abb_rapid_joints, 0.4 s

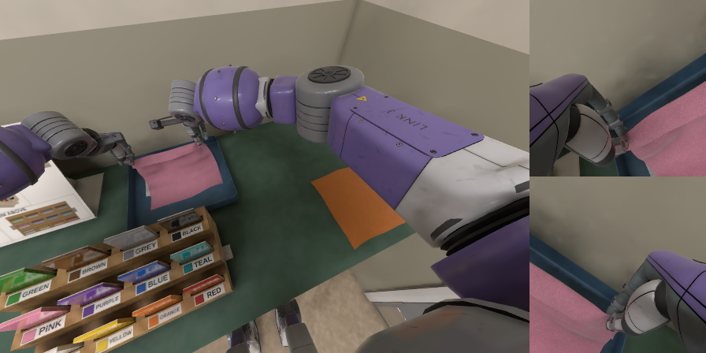R joints 102 3 -97 62 -129 59 -116, 627 85 125, 0 0 -100, 99 16 0, 0, tips 14 39 125, 20 52 126, 4 50 126, -13 47 122. L joints 101 56 -97 91 50 -52 61, 595 296 115, 0 0 -100, -99 -16 0, 0, tips 16 -42 122, 20 -56 124, 4 -54 124, -12 -52 122. Torso joints 464. Base. Head -15 55. Camera 141 -19 541, 56 -15 -82, -26 -97 0
T_ROB_R: MoveAbsJ [102.5,2.8,-96.9,62.4,-128.7,58.6,-115.8], vmax, fine, tool0;
T_ROB_R: g_MoveTo 0.0;
T_ROB_R: Set_thumb [14.3,39.2,125.3];
T_ROB_R: Set_index [20.1,52.2,126.1];
T_ROB_R: Set_middle [4.5,49.8,125.6];
T_ROB_R: Set_ring [-12.8,47.0,121.9];
T_ROB_L: MoveAbsJ [101.4,55.5,-97.0,90.5,50.4,-51.6,60.8], vmax, fine, tool0;
T_ROB_L: g_MoveTo 0.0;
T_ROB_L: Set_thumb [16.1,-42.1,121.8];
T_ROB_L: Set_index [20.2,-55.8,124.5];
T_ROB_L: Set_middle [3.9,-54.4,123.8];
T_ROB_L: Set_ring [-12.4,-52.4,121.8];
Set_torso [464.3];
Set_base [0.0,0.0,0.0];
Set_head [-15.0,54.9];

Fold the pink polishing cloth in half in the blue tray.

T_ROB_R: MoveAbsJ [100.3,-1.2,-97.1,52.5,-127.8,54.1,-120.1], vmax, fine, tool0;
T_ROB_R: Set_thumb [17.4,59.9,117.5];
T_ROB_R: Set_index [20.1,40.2,121.6];
T_ROB_R: Set_middle [4.8,44.3,123.2];
T_ROB_R: Set_ring [-12.8,46.9,121.9];
T_ROB_L: MoveAbsJ [100.9,52.0,-99.3,83.7,51.3,-47.5,59.9], vmax, fine, tool0;
T_ROB_L: Set_thumb [17.1,-51.7,118.0];
T_ROB_L: Set_index [19.9,-47.8,121.4];
T_ROB_L: Set_middle [4.1,-52.5,122.9];
T_ROB_L: Set_ring [-12.4,-52.3,121.8];
Set_head [-14.9,54.9];
